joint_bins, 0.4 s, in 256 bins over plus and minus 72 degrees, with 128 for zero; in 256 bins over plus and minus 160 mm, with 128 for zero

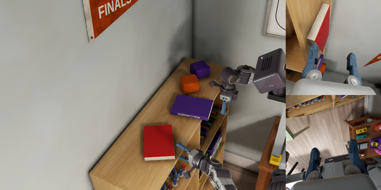R joints 159 -8 30 56 -18 -103 48, 367 -30 197, 0 0 -100, 0 -100 0, 72. L joints 142 69 49 129 20 36 29, 485 225 84, 97 -22 -12, 12 -3 99, 72. Torso joints 685. Base. Camera 70 1048 1189, 45 -63 -63, -85 -51 -10

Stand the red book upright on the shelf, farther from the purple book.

128 128 128 128 128 128 128 255 119 90 134 85 138 100 144 255 128 128 128 128
